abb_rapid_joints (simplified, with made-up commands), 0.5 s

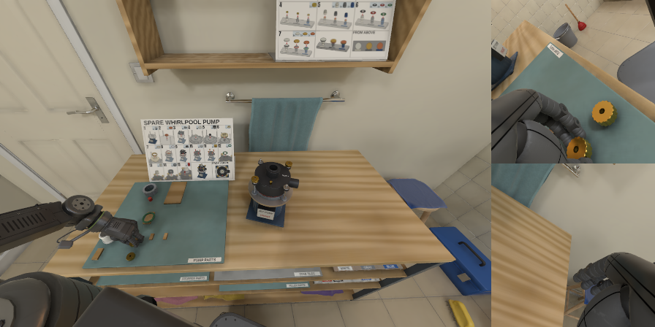R joints 26 105 -3 119 97 -71 29, 418 -384 383, 0 0 -100, 100 0 0, 81, tips 13 -10 103, 18 89 104, 3 90 105, -11 90 102, -24 88 86. L joints 93 108 -129 97 129 -58 -110, 238 478 23, 0 0 -100, -25 97 0, 17, tips 13 -25 104, 21 -54 105, 5 -56 105, -8 -35 47, -18 -35 42. Torso joints 718. Base. Head 18 42. Camera 131 26 615, 71 23 -67, 31 -95 0
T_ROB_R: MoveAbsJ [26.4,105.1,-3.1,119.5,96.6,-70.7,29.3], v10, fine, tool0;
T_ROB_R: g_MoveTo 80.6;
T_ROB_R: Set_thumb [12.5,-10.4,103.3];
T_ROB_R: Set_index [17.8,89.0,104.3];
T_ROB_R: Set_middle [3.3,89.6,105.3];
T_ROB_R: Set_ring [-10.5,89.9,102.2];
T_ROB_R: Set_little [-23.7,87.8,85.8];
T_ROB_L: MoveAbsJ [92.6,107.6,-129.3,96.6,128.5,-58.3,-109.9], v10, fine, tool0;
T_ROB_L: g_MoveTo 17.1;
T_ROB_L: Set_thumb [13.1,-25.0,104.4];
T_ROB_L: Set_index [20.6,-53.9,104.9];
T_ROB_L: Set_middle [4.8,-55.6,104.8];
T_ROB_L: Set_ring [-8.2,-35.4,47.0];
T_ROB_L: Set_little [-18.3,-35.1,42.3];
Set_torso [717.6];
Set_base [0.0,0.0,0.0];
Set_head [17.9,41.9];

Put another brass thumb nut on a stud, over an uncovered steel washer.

T_ROB_R: MoveAbsJ [26.2,105.1,-2.9,119.4,96.6,-70.7,29.3], v10, fine, tool0;
T_ROB_L: MoveAbsJ [92.1,107.2,-120.3,99.3,126.4,-60.7,-98.3], v80, fine, tool0;
T_ROB_L: g_MoveTo 2.1;
T_ROB_L: Set_thumb [14.1,-38.8,100.5];
T_ROB_L: Set_index [18.6,-46.8,103.9];
T_ROB_L: Set_middle [5.5,-49.8,102.9];
T_ROB_L: Set_ring [-8.2,-35.3,47.0];
T_ROB_L: Set_little [-17.9,-34.4,42.9];
